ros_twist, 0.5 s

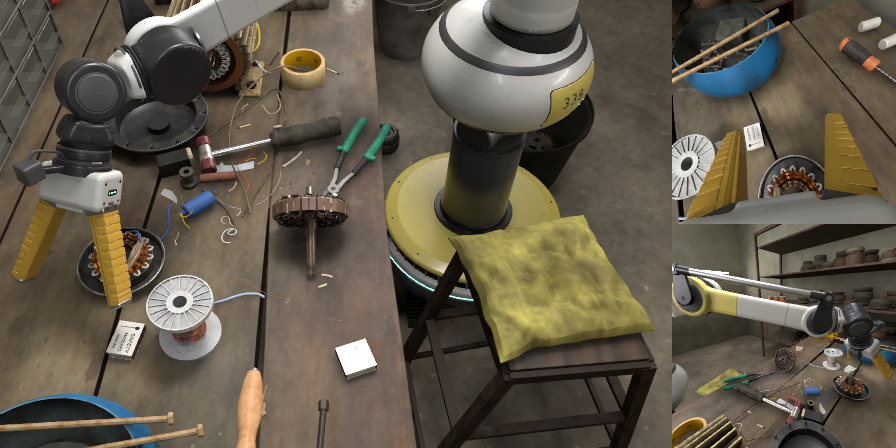R -15 -935 831, 29 -54 -79, -88 -48 0, 111. Camera 570 -1017 1526, -47 44 -76, 69 72 -1

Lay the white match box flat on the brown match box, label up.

twist: {linear: {x: 0.043, y: 0.002, z: -0.043}, angular: {x: 0.01, y: 0.01, z: 0.00}}
gripper: {position: 0.111}
